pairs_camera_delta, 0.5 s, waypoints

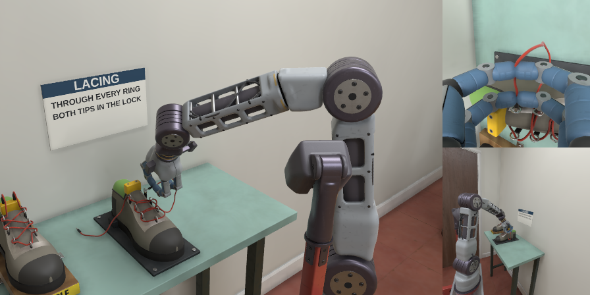R -163 96 1152, -23 57 79, 61 72 -33, 0, tips 19 -6 130, 18 5 130, -18 7 130, -18 -7 130. Base. Camera 697, 2 -91 -41

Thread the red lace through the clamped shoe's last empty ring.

position x=-6 y=+2 z=-3 rotation rx=-0.3 ry=-0.7 rz=+0.4 thumb thumb_x=+0 thumb_y=+6 thumb_z=-4 index index_x=+0 index_y=-10 index_z=-6 middle middle_x=+0 middle_y=-10 middle_z=-6 ring ring_x=+0 ring_y=+10 ring_z=-6 | base forward=+0 left=+0 turn_left=+0.0
